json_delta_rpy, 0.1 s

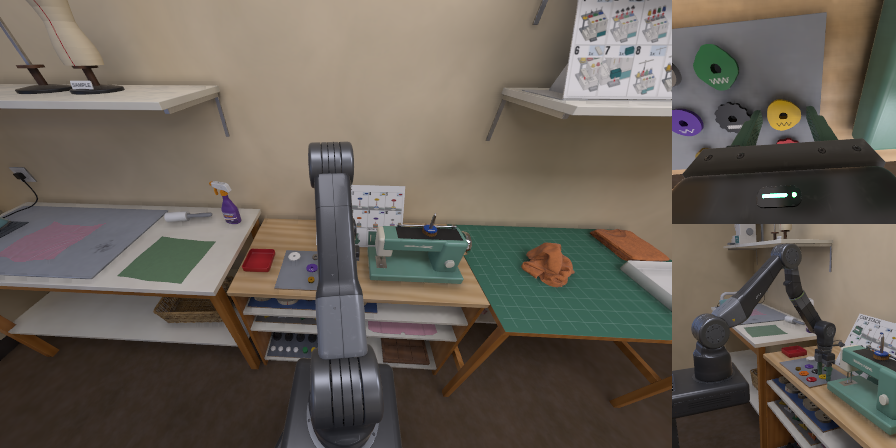R 572 9 22, -1 0 -100, 2 -100 0, 63. Base. Camera -81 6 776, 79 5 -62, 7 -100 0

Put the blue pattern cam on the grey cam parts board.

{"arm": {"position": {"x": 0.0, "y": 0.0, "z": 12.5}}}
